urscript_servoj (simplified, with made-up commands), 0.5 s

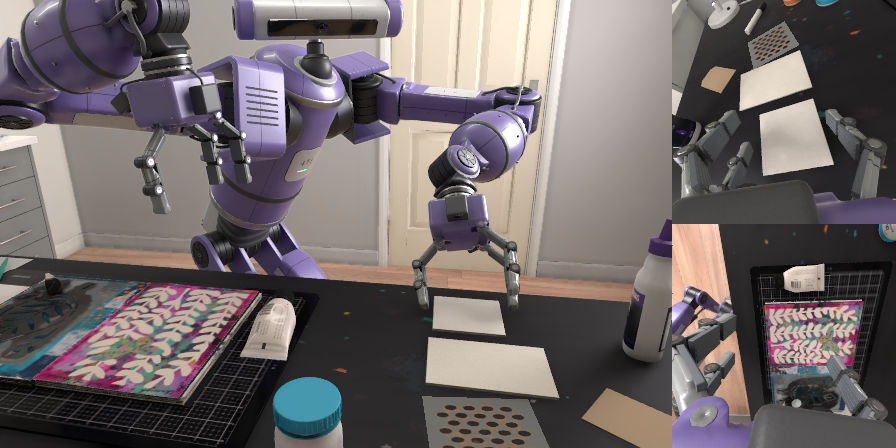R joints -47 74 103 127 115 -99 7, 297 -441 190, 11 7 -99, 24 -97 -4, 128. L joints 114 44 -85 110 -142 43 -132, 605 -213 30, 46 -65 -60, -87 -45 -18, 115. Torso joints 332. Camera 869 -824 381, -61 72 -34, 77 64 -2
right: servoj([-0.8186, 1.2990, 1.7903, 2.2240, 2.0065, -1.7365, 0.1143])
right: rq_move(0)
left: servoj([1.9921, 0.7697, -1.4757, 1.9205, -2.4698, 0.7470, -2.3042])
left: rq_move(26)
set_torso([0.332])

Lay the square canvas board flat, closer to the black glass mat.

left: servoj([1.9764, 0.7633, -1.4777, 1.9145, -2.4887, 0.7446, -2.3004])
